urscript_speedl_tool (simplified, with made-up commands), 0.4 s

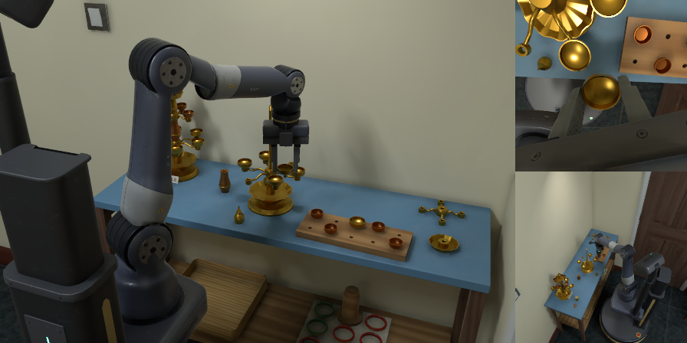R 63 596 1177, 0 100 -1, 100 0 -3, 41. Base. Camera 774, -1 46 89, 100 1 0

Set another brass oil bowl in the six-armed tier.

speedl(in_tool([0.119, -0.183, -0.028, -0.01, 0.01, 0.25]), a=5)
rq_move(184)
set_base([0.000, 0.000, 0.000])
